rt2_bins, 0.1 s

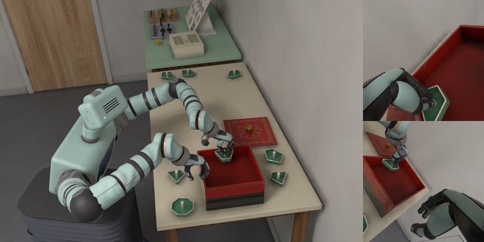R 555 -150 1038, 0 0 -100, 88 47 0, 22, tips 13 22 105, 17 57 105, 3 56 105. L 634 111 936, 0 4 -100, -93 -36 -2, 1, tips 13 -29 104, 18 -39 105, 3 -48 105. Base. Camera 723 -1070 1924, -18 80 -57, 98 16 -7

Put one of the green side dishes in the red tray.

0 128 128 128 128 128 128 186 128 128 128 128 128 128 128 128 128 128 129 122 128 128 128 255 127 128 128 128 128 128 128 128 128 128 128 128
